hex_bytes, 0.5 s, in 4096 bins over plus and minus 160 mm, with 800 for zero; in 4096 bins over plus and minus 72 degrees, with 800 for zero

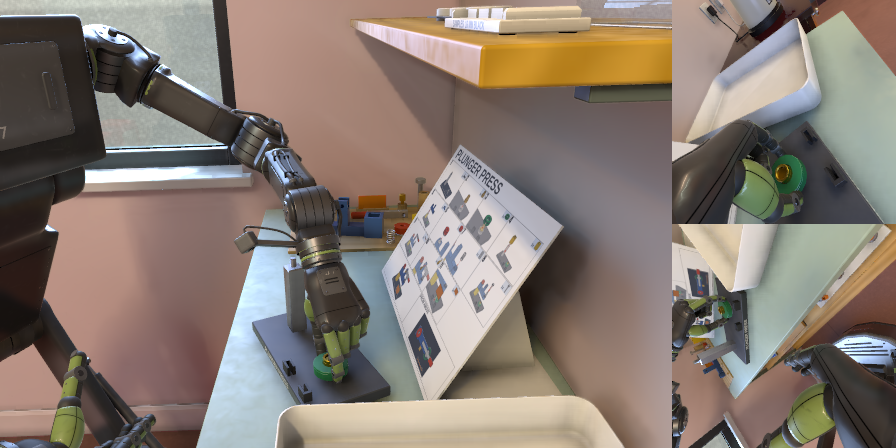R -270 402 497, 6 -17 98, 44 89 13, 96, tips 15 -12 123, 21 106 124, 4 106 125, -13 107 122, -28 104 102. L -23 464 636, 0 100 1, -37 -1 93, 28, tips 15 -18 124, 15 -78 125, 7 -44 67, -10 -40 59, -21 -39 54. Base. Camera 504, -1 37 93, 100 3 0

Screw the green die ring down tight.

8008008008008008000008008008008008008008008008008008008008008008007E97FF8057F77F9CA2DE67FB8128018008008008007F27D68008008007FC7F67F2800800800
